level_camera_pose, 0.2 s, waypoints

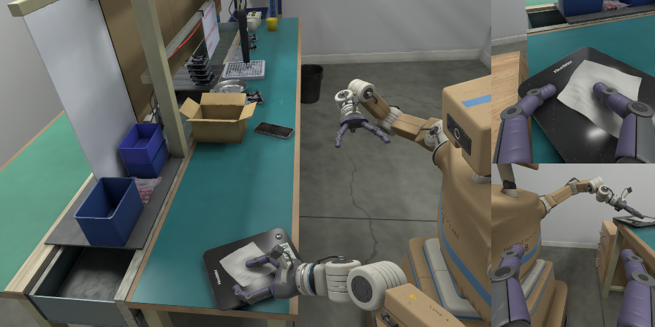R 307 634 899, -1 7 -100, -100 4 1, 126, tips 0 -74 146, 0 74 147. L -59 674 466, -82 43 38, 41 -1 91, 50, tips 0 35 146, 0 -31 146. Camera 1453, -5 61 79, 100 9 0
R577658475499507400400504501126t500500500i500500500 L485669366418543538541499591050t500500500i500500500

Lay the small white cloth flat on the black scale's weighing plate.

L485668366418544537541499591065t500506499i500488500
